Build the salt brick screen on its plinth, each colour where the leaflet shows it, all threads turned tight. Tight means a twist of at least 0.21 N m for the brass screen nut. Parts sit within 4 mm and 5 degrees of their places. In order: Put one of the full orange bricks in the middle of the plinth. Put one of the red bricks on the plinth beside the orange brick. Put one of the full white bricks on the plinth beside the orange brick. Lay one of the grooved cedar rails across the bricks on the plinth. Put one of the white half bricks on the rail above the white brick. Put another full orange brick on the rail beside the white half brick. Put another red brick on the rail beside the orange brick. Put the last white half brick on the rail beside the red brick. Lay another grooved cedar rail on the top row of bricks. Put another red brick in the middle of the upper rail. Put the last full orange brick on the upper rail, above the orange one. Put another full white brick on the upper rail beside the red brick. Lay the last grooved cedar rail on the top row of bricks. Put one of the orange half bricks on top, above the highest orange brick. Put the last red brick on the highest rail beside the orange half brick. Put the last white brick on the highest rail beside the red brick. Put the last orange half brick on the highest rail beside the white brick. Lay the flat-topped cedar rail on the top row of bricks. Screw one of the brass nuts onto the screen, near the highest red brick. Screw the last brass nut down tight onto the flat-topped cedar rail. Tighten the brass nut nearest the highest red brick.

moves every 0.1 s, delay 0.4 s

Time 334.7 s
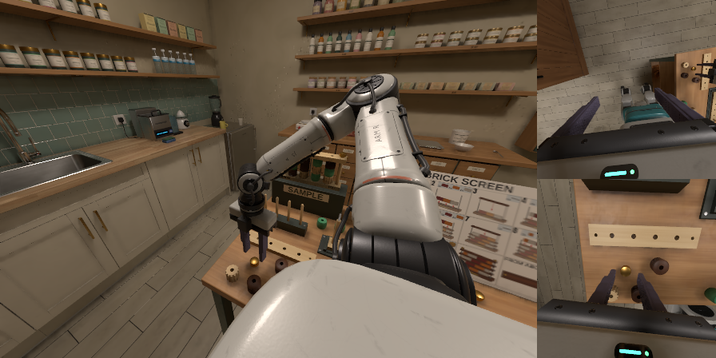C527 R487619344501600499584499446050e546508348 L423507241500600500545500589128e447466175 E437529

hold
R499500500500500500460
R500500500500500500460
R500500500500500500460
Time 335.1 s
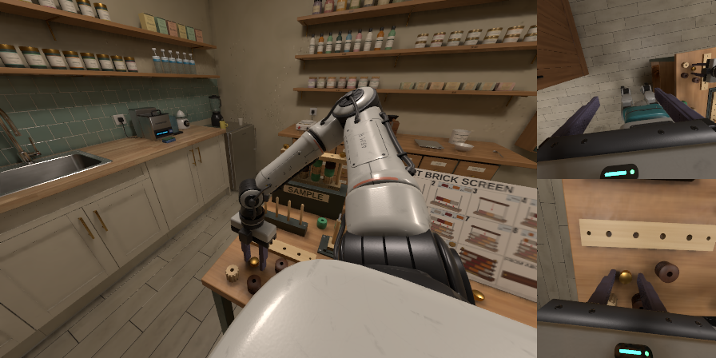C527 R487626344501600499585499447050e544511349 L423507241500600500545500589128e447466175 E437529

hold
hold
R500499500500500500464
hold
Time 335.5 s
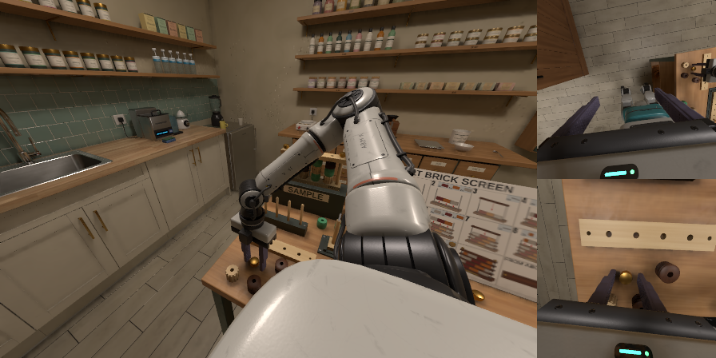C527 R487626344501600500585499447047e544511349 L423507241500600500545500589128e447466175 E437529

R500500500
hold
hold
hold
hold
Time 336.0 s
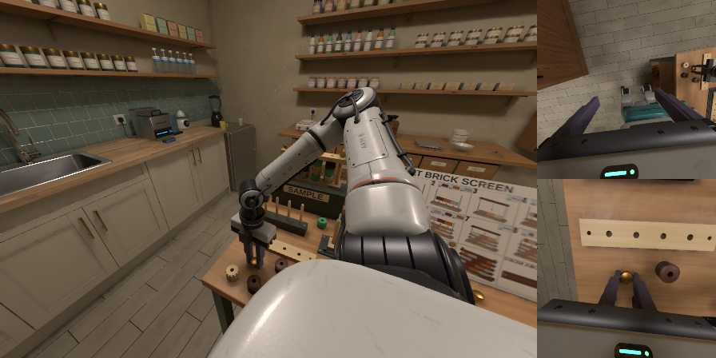C527 R487626344501600499585499447029e544511349 L423507241500600500545500589128e447466175 E437529

hold
R500487500
R500472500
R501459500
R503453501500497500500
R510460504500486500500
R517471507500475499500
